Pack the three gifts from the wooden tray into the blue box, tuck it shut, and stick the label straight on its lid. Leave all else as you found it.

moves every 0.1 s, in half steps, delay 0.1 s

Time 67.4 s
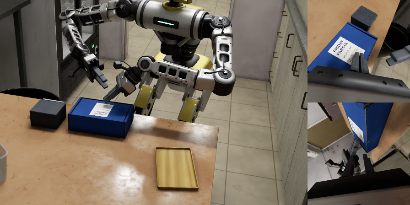C529 R465685620558527423507593537042e411657730 L466693602430571490486500599018e575662592

R496480505500500500518 L520436503500500500536e511462487
R495474506 L532428504
R494470509 L542426504
R496472508 L545430505
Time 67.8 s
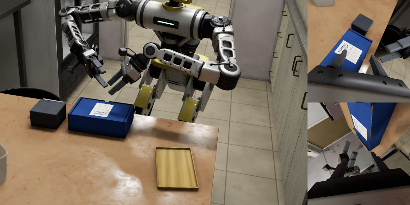C529 R464680622558527423507593537070e410654731 L471679603430571490486500599070e577655590

R496476505 L539438507
R495482503 L528454505
R497488502 L520470503
R498494501 L510486500
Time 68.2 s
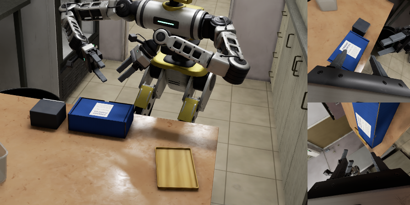C529 R463675623559527423506593537070e410650733 L479667604430571490486500599070e584648588

hold
R500500500
hold
hold
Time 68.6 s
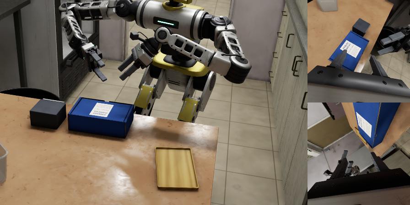C529 R463674623559527423507593537070e410649733 L480666604430571490486500599070e585647588

hold
hold
hold
hold
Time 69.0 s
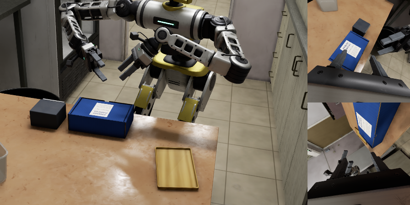C529 R463674623559527423506593537070e410649733 L480666604430571490486500599070e584647588

done
